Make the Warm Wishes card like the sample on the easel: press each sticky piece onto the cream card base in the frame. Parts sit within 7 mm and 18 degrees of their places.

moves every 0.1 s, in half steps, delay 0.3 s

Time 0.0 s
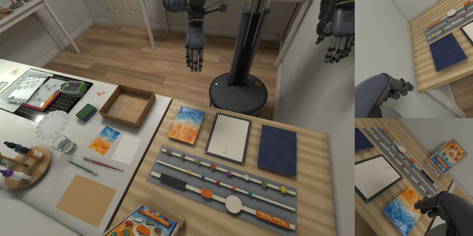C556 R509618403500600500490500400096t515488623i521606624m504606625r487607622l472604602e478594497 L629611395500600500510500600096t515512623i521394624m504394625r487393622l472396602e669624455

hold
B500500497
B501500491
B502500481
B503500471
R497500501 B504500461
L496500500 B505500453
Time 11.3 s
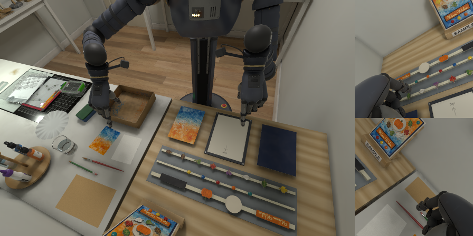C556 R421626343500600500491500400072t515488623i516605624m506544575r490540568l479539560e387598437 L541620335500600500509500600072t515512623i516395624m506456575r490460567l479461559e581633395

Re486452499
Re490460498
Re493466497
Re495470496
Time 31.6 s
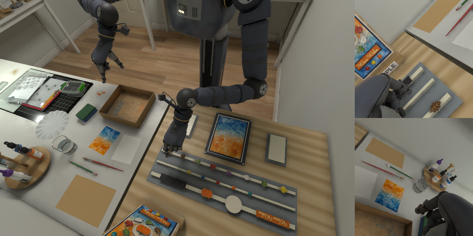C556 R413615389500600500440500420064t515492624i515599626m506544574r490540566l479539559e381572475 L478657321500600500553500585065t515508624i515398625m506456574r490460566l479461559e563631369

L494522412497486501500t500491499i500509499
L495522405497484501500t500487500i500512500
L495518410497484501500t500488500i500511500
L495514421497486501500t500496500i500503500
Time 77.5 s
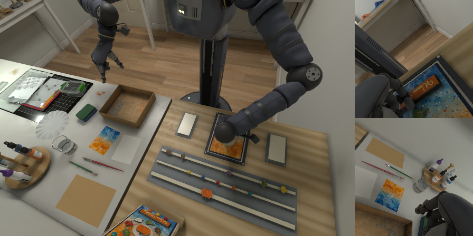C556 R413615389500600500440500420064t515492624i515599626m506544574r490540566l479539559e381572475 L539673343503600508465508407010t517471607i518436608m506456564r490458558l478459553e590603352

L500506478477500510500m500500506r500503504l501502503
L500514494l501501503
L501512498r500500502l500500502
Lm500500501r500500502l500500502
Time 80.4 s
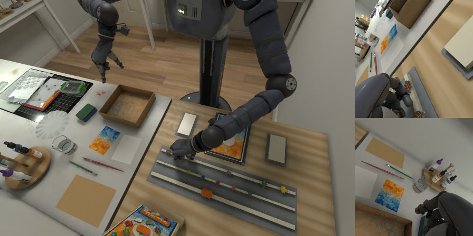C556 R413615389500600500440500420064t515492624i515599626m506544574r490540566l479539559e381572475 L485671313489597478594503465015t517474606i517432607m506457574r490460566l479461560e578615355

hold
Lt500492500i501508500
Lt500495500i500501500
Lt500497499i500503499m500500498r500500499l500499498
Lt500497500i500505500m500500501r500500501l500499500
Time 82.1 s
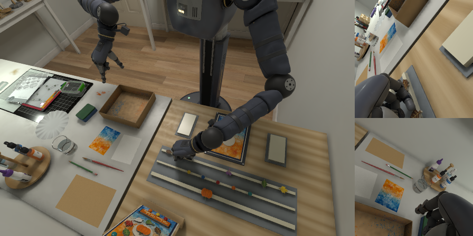C556 R413615389500600500440500420064t515492624i515599626m506544574r490540566l479539559e381572475 L485673313488597477593503464005t518468606i519439608m506457569r491460562l479460556e577616355

L523482503500474500500m500499498r499499498l500499498
L539486505500454500500
L551490507500438500500
L557494508500428500500m500500499r500498499
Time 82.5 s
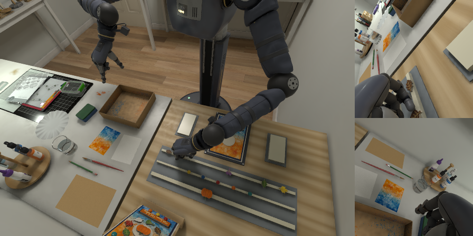C556 R413615389500600500440500420064t515492624i515599626m506544574r490540566l479539559e381572475 L486670313489597477595503468005t518468607i518440608m506457566r491460559l479460554e579615355

L561498509500424500500e542524556
L562500507500424500500e528538565
L562500506498422499500
L562500506499422497500
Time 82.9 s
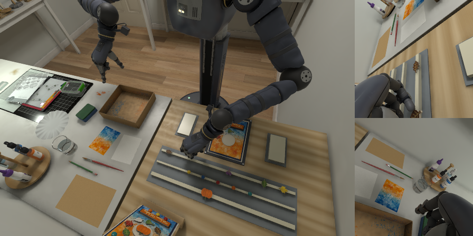C556 R413615389500600500440500420064t515492624i515599626m506544574r490540566l479539559e381572475 L497668314500597474599502511005t518468607i518440608m506456565r490459558l478459552e592614362

L564500508501422498500
L564502508501422498500
L564502508501422498500
L562502507501422498500
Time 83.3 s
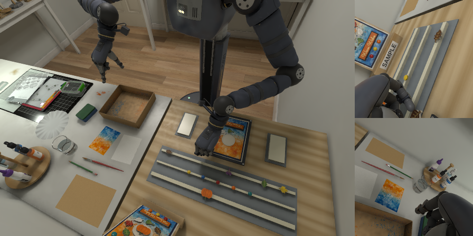C556 R413615389500600500440500420064t515492624i515599626m506544574r490540566l479539559e381572476 L513667316516597480573503569005t518468607i518440608m506456565r490458557l478459552e596622376

L563504510501422498500
L563504510501422496500
L559508509501426496500
L553512506501430498500
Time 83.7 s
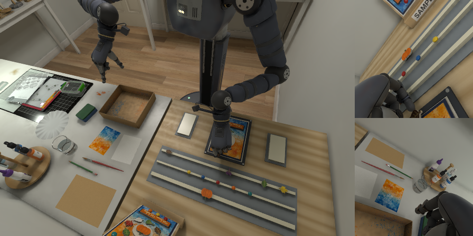C556 R413615389500600500440500420064t515492624i515599626m506544574r490540566l479539559e381572475 L526667318523597490529503596005t518468607i518440608m506456565r490458557l478459552e591631388

L543520506503446499500e468514509
L526526506503466499500
L511524504501484498500
L501520503501494498500
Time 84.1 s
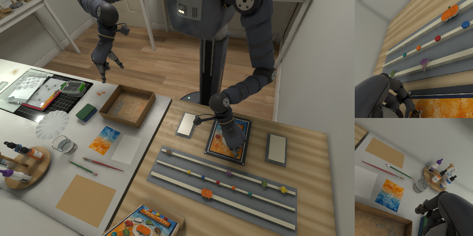C556 R413615389500600500440500420064t515492624i515599626m506544574r490540566l479539559e381572475 L539668320525597503474503596005t518468607i518440608m506456565r490458557l478459552e581637394

L500514500
hold
hold
L500502500
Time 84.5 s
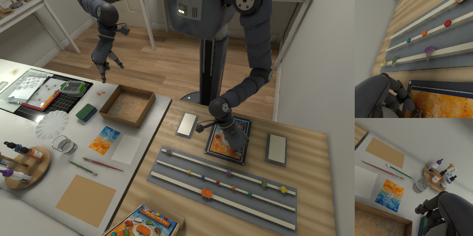C556 R413615389500600500440500420064t515492624i515599626m506544574r490540566l479539559e381572475 L543674321525596508458503591005t518468607i518440608m506456565r490458557l478459552e579638395

hold
Lt500499499i501502499
L500500500t501500500i500501500
L500498500t500502500i500498500
Lt500504501i499497500
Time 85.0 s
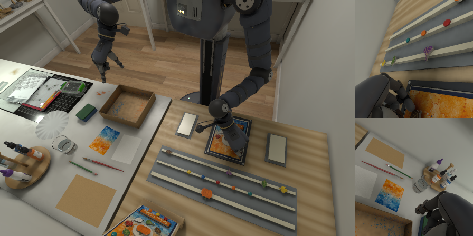C556 R413615389500600500440500420064t515492624i515599626m506544574r490540566l479539559e381572475 L543674321525596508458503591005t518468606i518439608m506456565r490458557l478459552e578638395

L499496502502500501500t499505500i499494500m500500501r500500501l500500501
L497492507506500502500t499506501i499493500m500501505r500502503l501502503
L493490517512498507500t499504500m500500506r500503504l501503503
L491492529522496511500m500500506r500502504l501502503
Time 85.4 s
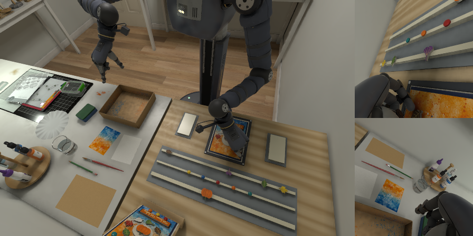C556 R413615389500600500440500420064t515492624i515599626m506544574r490540566l479539559e381572475 L543673321525596509458503591008t518470607i518438608m506456565r490458557l478459552e578639395

L491500527522498509500t500500499m500500505r500502503l500500502
L497512514513500505500r500500502l500500502
L501516503r500500502l500500502
Lm500500501
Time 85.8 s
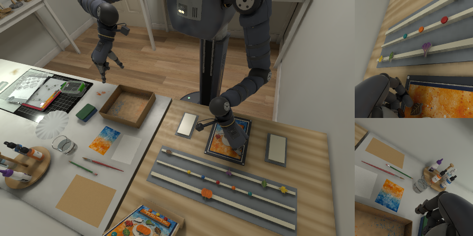C556 R413615389500600500440500420064t515492624i515599626m506544574r490540566l479539559e381572475 L541672325520596518457492590017t517475607i517431608m506456570r490460561l479462556e577639395

Lr500500502l500500502
hold
Lr500499501l500499501
L499502502r500499501
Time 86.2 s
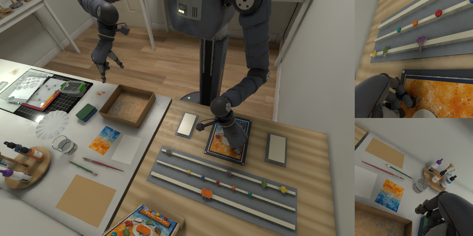C556 R413615389500600500440500420064t515492624i515599626m506544574r490540566l479539559e381572475 L541673327518596523457487589016t517475606i517432606m506457574r490461564l479462558e576639395

L499488502i499498502
L503480497500502500500
L509478488497504501500
L524482473497512503500i500501499
L544486449493524506500e555476487
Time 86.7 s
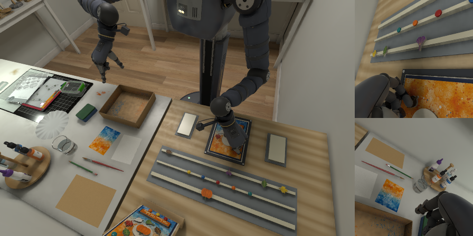C556 R413615389500600500440500420064t515492624i515599626m506544574r490540566l479539559e381572475 L540672327518596523457486589016t517475606i517431607m506457574r490460566l478461559e576639395

L558492431490534509500e572468488
L567498419489540511500
L571500414488540513500
L571498414490540513500
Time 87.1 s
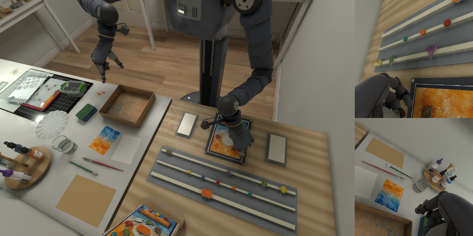C556 R413615389500600500440500420064t515492624i515599626m506544574r490540566l479539559e381572476 L544668322518596520464487592016t517475606i517431608m506457574r490460566l478461559e582637393

L571500414490542513500
L571502414491542516500
L568504415491540516500
L564508422492536514500
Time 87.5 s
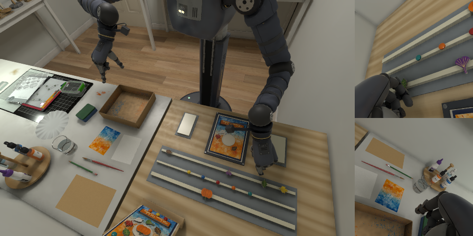C556 R413615389500600500440500420064t515492624i515599626m506544574r490540566l479539559e381572476 L559668304514599508493493599016t517475606i517431607m506457574r490460566l478461559e597628390

L552512439495528513500
L533516461497516507500
L516518481497508503500
L504518495
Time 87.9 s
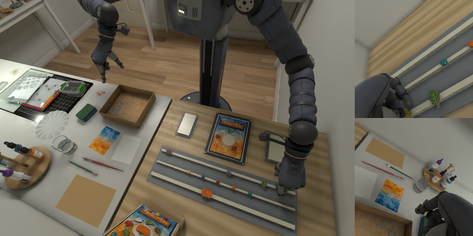C556 R413615389500600500440500420064t515492624i515599626m506544574r490540566l479539559e381572476 L575669283503600499527500596016t517475606i517431607m506457574r490460566l478461559e606617382

L500512500
hold
hold
hold
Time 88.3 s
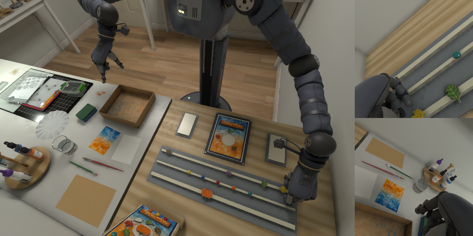C556 R413615389500600500440500420064t515492624i515599626m506544574r490540566l479539559e381572476 L579672278499600498535503593016t517475606i517431607m506457574r490460566l478461559e606615378

L499502502t501495500i501505500
L501502503
hold
Lt500498500i500505500
Lt499503500
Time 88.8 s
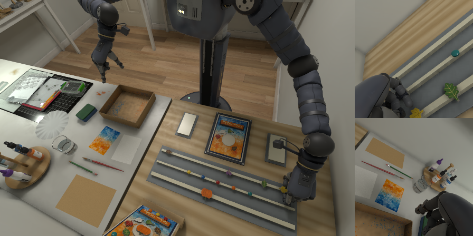C556 R413615389500600500440500420064t515492624i515599626m506544574r490540566l479539559e381572475 L579673278499600498535503594013t517473606i518434607m506457574r490460566l478461559e606616378

Lt500502500i500501500
Lt500499499i501502498m500500498r500500498l501500499
Lt500497499i500503498m500500497r500500497l501500497
L499492502t500496499i500504499m500500497
L499484502t500498499i500503499m500500497r500500497
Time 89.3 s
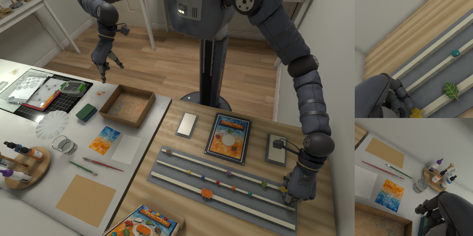C556 R413615389500600500440500420064t515492624i515599626m506544574r490540566l479539559e381572475 L579673278499600497535503594011t517473606i518437608m506457574r490460566l478461559e606616378

L496482505500494500500m500500497r500500497l500500498
L490482515502486501500m500500497
L477484536502470501500r500499498l500499499
L467488556500452500500
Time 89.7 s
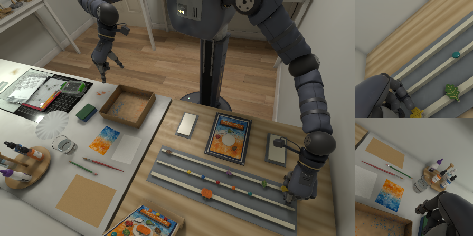C556 R413615389500600500440500420064t515492624i515599626m506544574r490540566l479539559e381572475 L579671278499600497535503594009t518471607i518437608m507457570r490460562l479461556e606615378

L460494568499440497500
L456496573501434498500
L453498574500432500500
L452500576500432500500i501504498l500500499
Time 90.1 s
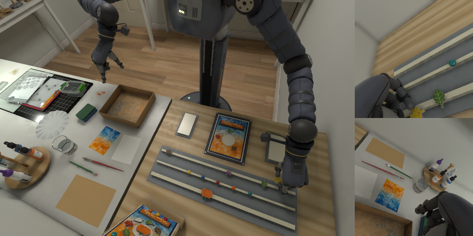C556 R413615389500600500440500420064t515492624i515599626m506544574r490540566l479539559e381572475 L574668287500600498508502600009t518471606i518437608m507457568r490459560l479460555e606620386

L452500576500430500500t500498499m500499499r499499499
L451500575501430498500t500497499i501505498m500499498r499499498l500500498
L451502575503432499500l500499498
L451504575503434499500m500500498
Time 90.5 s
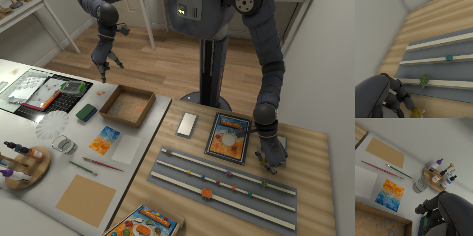C556 R413615389500600500440500420064t515492624i515599626m506544574r490540566l479539559e381572475 L564668304501600497457503590009t518471606i518437608m507457568r490459560l479460555e591634398

L453510569503438499500r500499499
L458516561503446499500
L470522542503462499500
L482524523502480501500
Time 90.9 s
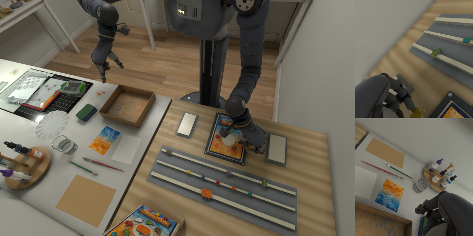C556 R413615389500600500440500420064t515492624i515599626m506544574r490540566l479539559e381572475 L555668318502600498422503562010t518471607i518437608m507456566r490458558l478459553e571642405

L492522510502492501500
L499518504
L500508500500500500500
hold
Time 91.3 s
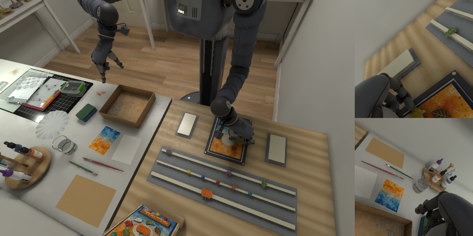C556 R413615389500600500440500420064t515492624i515599626m506544574r490540566l479539559e381572475 L549672328502600499407503536009t518471607i518437608m507456565r490457558l478459552e558644409

hold
hold
Lt499499499i500502499
L500500500t500500501i500501500
Lt500502500i500498500
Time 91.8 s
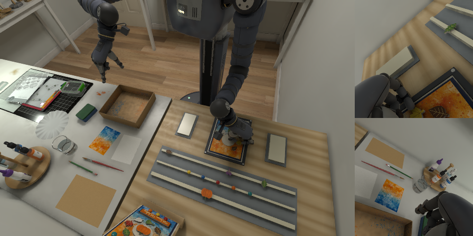C556 R413615389500600500440500420064t515492624i515599626m506544574r490540566l479539559e381572475 L549674328503600499406503535009t518471607i518437608m507456565r490457558l478459552e558644409

L500498500t500504501i500497500e506498496
L496494500501500503500t500505500i500495500
L490492503503500508500i499495500m500500502r500500502l500500502
L477492508507500520500t499501499i499497500m500501505
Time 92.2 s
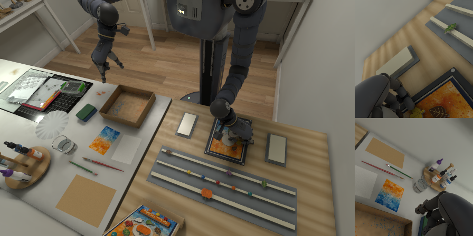C556 R413615389500600500440500420064t515492624i515599626m506544574r490540566l479539559e381572475 L548674328502600499406503535011t518472607i518436608m507456565r490457558l478459552e558644409

L468496511509500525500m500501507r500503504l501503503
L478506506506500517500m500500506r500502504l501502503
L493514501m500500504r500500503l500500503
L500514500r500499503l500500503
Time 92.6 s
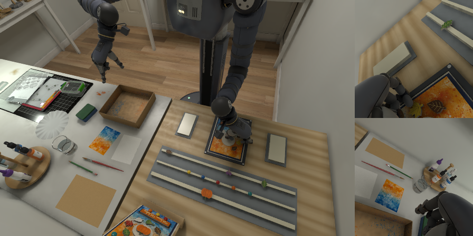C556 R413615389500600500440500420064t515492624i515599626m506544574r490540566l479539559e381572475 L545672330492600503407492535017t517475607i517431608m507457568r490458560l478459554e557644409

L499510502502500501500r500500502
hold
Lr500501501l501500501
L499508502r500501501
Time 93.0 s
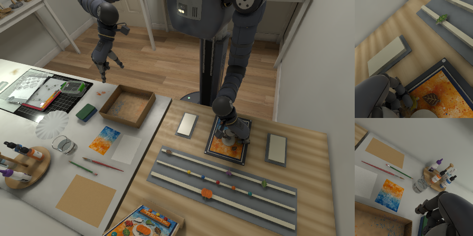C556 R413615390500600500440500420064t515492624i515599626m506544574r490540566l479539559e381572475 L543673330488599504407487535016t517475607i517432606m507457573r490459563l478460558e555644409

L499496502i499498503
L498484499
L497478490
L494480476499500497500i500501499m500500501
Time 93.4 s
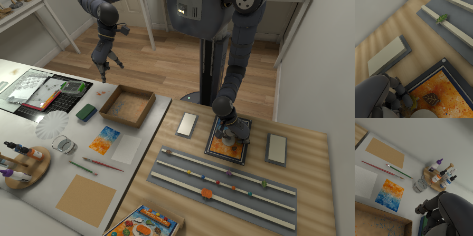C556 R413615389500600500440500420064t515492624i515599626m506544574r490540566l479539559e381572475 L543673330487599504407487535016t517475607i517432607m507457573r490460565l479461559e554644409

L485484451499500493500
L476490426497500490500e480490425
L471494406496500488500
L469500399494500487500r500500501
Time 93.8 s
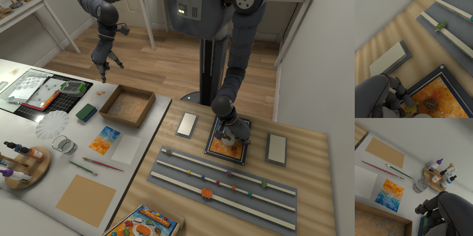C556 R413615389500600500440500420064t515492624i515599626m506544574r490540566l479539559e381572476 L542669327489599504407488535016t517475606i517431609m507457574r490460565l479461559e553644406

L470506404494500489500
L473510416494500489500
L482514443
L490520470497500497500
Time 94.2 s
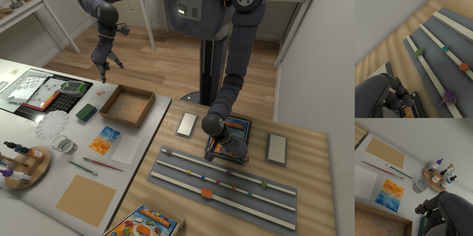C556 R413615389500600500440500420064t515492624i515599626m506544574r490540566l479539559e381572475 L536668309497600502406496535016t517475606i517431608m507457574r490460566l479461559e547640388

L496520488
L499514497
hold
L499502502
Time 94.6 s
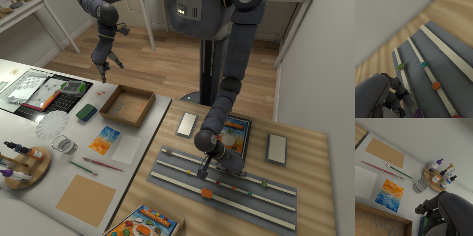C556 R413615389500600500440500420064t515492624i515599626m506544574r490540566l479539559e381572475 L532672295503600500406503535016t517475606i517431608m507457574r490460566l479461559e541636377

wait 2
Lt501496500i501505500
Lt501495500
Li501505500
Li500505500
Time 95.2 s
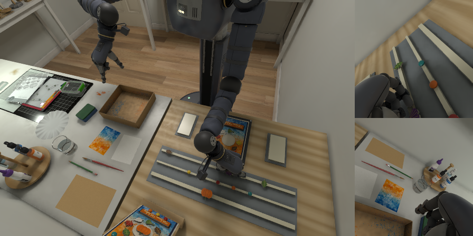C556 R413615389500600500440500420064t515492624i515599626m506544574r490540566l479539559e381572475 L532673295503600499406503535016t517475606i517431608m507457574r490460566l479461559e541636377

Lt500503500i500501500
Lt500500499i501503498m500500499r500500498l500500499
Lt500499499i501503498m500500497r500500497l500500497
L500494500t500496499i501505498r500500497
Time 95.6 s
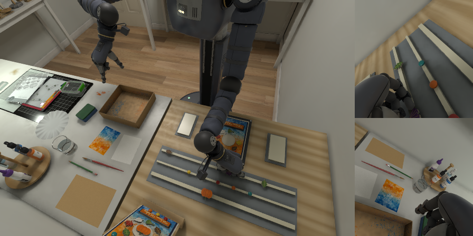C556 R413615389500600500440500420064t515492624i515599626m506544574r490540566l479539559e381572475 L532673295503600499406503535009t518471607i518436608m507457574r490460566l479461559e541636377

L500486500500502500500m500500497r500500497
L499480502500508500500m500500497r500500497l501499498
L500480504500516500500t500496498m500500497r500500497l501499498
L502484505500534500500i500505498m500500497r500500497l500499498
L503488508500554500500m500500497r500499497l500500498e562518527
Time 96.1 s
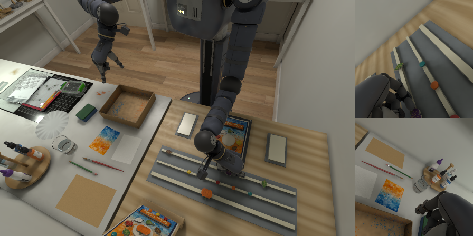C556 R413615389500600500440500420064t515492624i515599626m506544574r490540566l479539559e381572475 L532672295503600499406503535009t517471607i518438608m507457571r490460563l479461557e541636377

L504492512500568500500e581516535
L506496513500574500500t500498498i501505498m500499498l500499498e587512537
L504500512499576502500r500498499l500499499e591504532
L501500513501576503500t500499499i501504498
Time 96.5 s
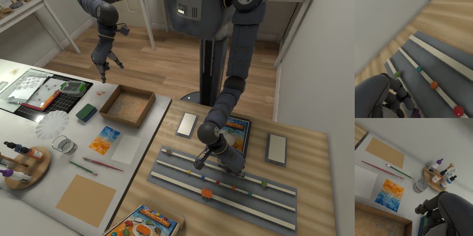C556 R413615389500600500440500420064t515492624i515599626m506544574r490540566l479539559e381572475 L532669296502600499415503553008t518470607i518437608m507457568r490460560l479460554e549638381

L503500514502576501500r500499500l500500501
L504500512500578500500t500498499i501505498
L503500510499578502500
L503498510501576503500l500500499
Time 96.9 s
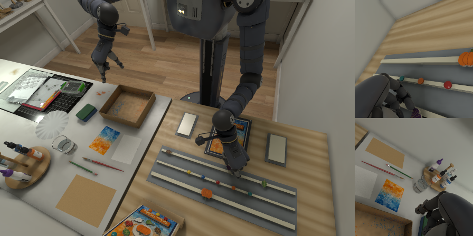C556 R413615389500600500440500420064t515492624i515599626m506544574r490540566l479539559e381572476 L533668299501600498457503590009t518470607i518437608m507456566r490458558l478459552e569639388

L504500512501576503500t499497498m500500499
L502500512501576503500r499500499
L502500512501576503500
L502500512501576503500
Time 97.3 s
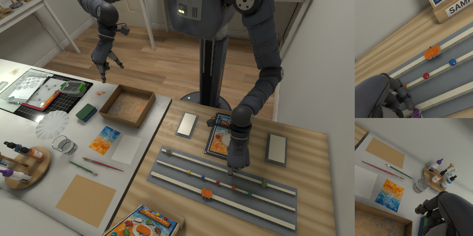C556 R413615389500600500440500420064t515492624i515599626m506544574r490540566l479539559e381572476 L533668302500600498522502598009t518471607i518438608m507456565r490458558l478459553e589632388

L503500510499576502500
L503500510500576500500
L502498512502576501500e500468457
L502498512502576501500e483488463
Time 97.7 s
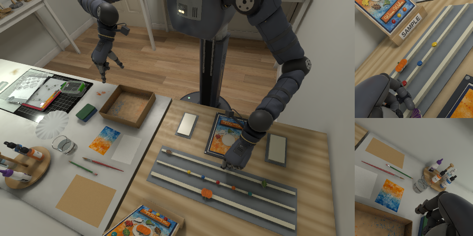C556 R413615389500600500440500420064t515492624i515599626m506544574r490540566l479539559e381572476 L533668305499600498572502569009t517470607i518437609m507456565r490458557l478459552e605618381

L502500512501576503500
L499500513501576503500
L499500514500578500500
L500498515500578500500
